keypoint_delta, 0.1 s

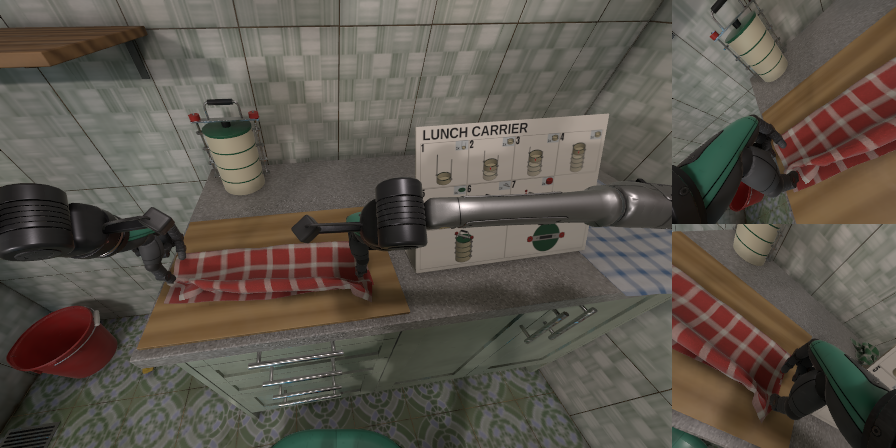R 40 371 287, 0 100 -4, -13 4 99, 22, tips 15 21 124, 15 72 125, 6 43 74, -10 40 66, -22 40 59. L -301 373 276, 3 100 -5, 11 -6 -99, 25, tips 15 -19 124, 15 -74 125, 7 -43 74, -10 -40 66, -21 -39 59. Base. Head 0 40. Camera 1363, 0 69 72, 100 0 0

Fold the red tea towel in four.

R478510492500501498500500507t500498500i500502500m500500500r500500499l500500499 L516513494500501500500500509t500500500i500500500m500500500r500500500l500500500 B500500500
